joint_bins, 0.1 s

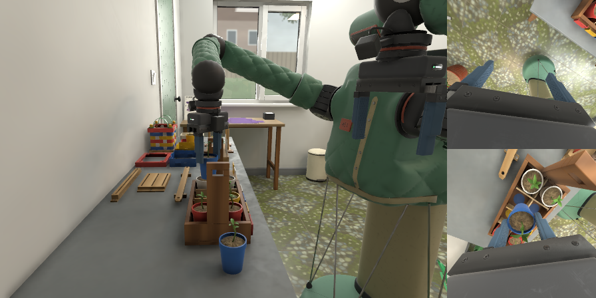R joints 118 24 -112 109 -69 73 -43, 676 35 161, 1 0 -100, -86 -50 0, 53. L joints 110 82 -82 135 -68 107 -123, 472 398 270, 0 0 -100, 0 -100 0, 110. Torso joints 531. Base. Camera 850 718 351, -29 -93 -23, -95 30 1

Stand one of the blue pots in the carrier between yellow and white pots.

128 127 127 134 126 124 135 117 128 128 128 128 128 128 128 255 128 128 128 128
